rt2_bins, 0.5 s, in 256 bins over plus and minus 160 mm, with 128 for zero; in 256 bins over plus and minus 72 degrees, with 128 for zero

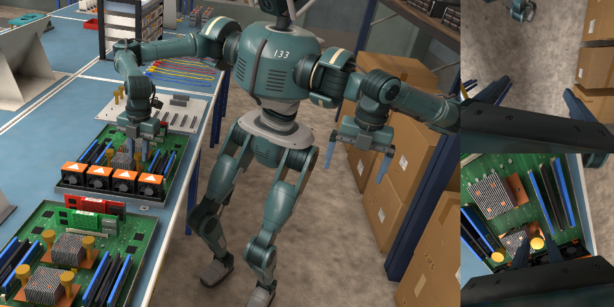R 492 -153 74, -1 -1 -100, -34 94 -1, 31. L 351 408 219, 0 0 -100, -26 97 0, 110. Base. Camera 1182 567 679, -74 -44 -50, -57 81 12

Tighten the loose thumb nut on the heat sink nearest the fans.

0 128 128 128 128 128 88 255 128 128 128 128 128 128 0 128 128 128
